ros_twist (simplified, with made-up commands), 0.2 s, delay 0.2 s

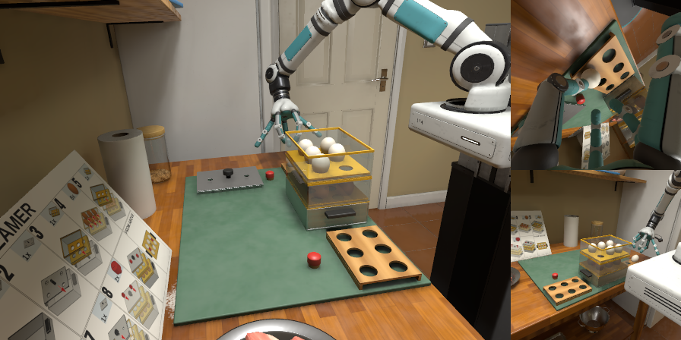R 467 -316 107, -3 56 -83, 14 82 55, 47, tips 0 -32 147, 113 -37 129, 19 25 146, -19 26 146, -113 -37 129. Base. Camera 751 756 459, -14 -91 -38, -99 16 -4

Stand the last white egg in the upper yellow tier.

twist: {linear: {x: -0.001, y: 0.002, z: -0.003}, angular: {x: 0.00, y: 0.00, z: 0.00}}
gripper: {position: 0.048}
thumb: {thumb_x: 0.000, thumb_y: 0.000, thumb_z: 0.000}
index: {index_x: 0.000, index_y: 0.000, index_z: 0.000}
middle: {middle_x: 0.000, middle_y: 0.000, middle_z: 0.000}
ring: {ring_x: 0.000, ring_y: 0.000, ring_z: 0.000}
little: {little_x: 0.000, little_y: 0.000, little_z: 0.000}
cmd_vel: {linear: {x: 0.000, y: 0.000}, angular: {z: 0.00}}
